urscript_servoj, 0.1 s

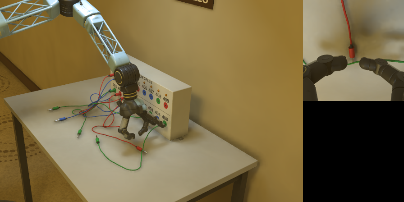R joints -14 73 -58 100 -100 -44 87, 697 -339 63, 10 -19 -98, 97 24 5, 20, tips 0 -23 158, 30 123 158, 0 21 160, -30 125 157. Torso joints 663. Base. Camera 136 -1589 888, 40 81 -43, 90 -43 3
servoj([-0.2438, 1.2659, -1.0042, 1.7436, -1.7514, -0.7747, 1.5260])
rq_move(221)
set_thumb([0.000, -0.023, 0.158])
set_index([0.030, 0.123, 0.158])
set_middle([0.000, 0.021, 0.160])
set_ring([-0.030, 0.125, 0.157])
set_torso([0.663])
set_base([0.000, 0.000, 0.0000])

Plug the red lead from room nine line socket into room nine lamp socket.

servoj([-0.2318, 1.3042, -0.9736, 1.7285, -1.7102, -0.7441, 1.5321])
set_index([0.030, 0.127, 0.155])
